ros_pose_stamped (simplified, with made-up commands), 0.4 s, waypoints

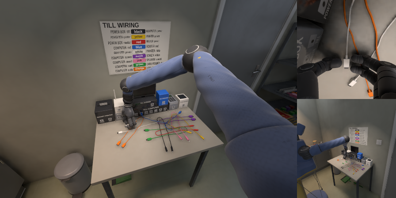R 853 -73 807, -6 12 -99, -91 -42 1, 22, tips 0 -23 159, 15 21 160, -15 21 160. Base. Head -17 32. Camera 144 -31 1495, 81 -25 -54, -29 -96 0
pose: {position: {x: 0.8531, y: -0.0729, z: 0.8074}, orientation: {x: -0.840, y: 0.538, z: 0.056, w: 0.032}}
gripper: {position: 0.0216}
thumb: {thumb_x: 0.0000, thumb_y: -0.0230, thumb_z: 0.1588}
index: {index_x: 0.0152, index_y: 0.0209, index_z: 0.1596}
middle: {middle_x: -0.0152, middle_y: 0.0212, middle_z: 0.1601}
base: {forward: 0.0000, left: 0.0000, turn_left: 0.000}
head: {pan: -0.296, tilt: 0.561}

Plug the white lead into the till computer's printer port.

pose: {position: {x: 0.8558, y: -0.0769, z: 0.8051}, orientation: {x: -0.837, y: 0.543, z: 0.057, w: 0.031}}
gripper: {position: 0.0226}
thumb: {thumb_x: 0.0000, thumb_y: -0.0234, thumb_z: 0.1581}
index: {index_x: 0.0152, index_y: 0.0211, index_z: 0.1597}
middle: {middle_x: -0.0152, middle_y: 0.0214, middle_z: 0.1601}
base: {forward: -0.0003, left: 0.0000, turn_left: 0.000}
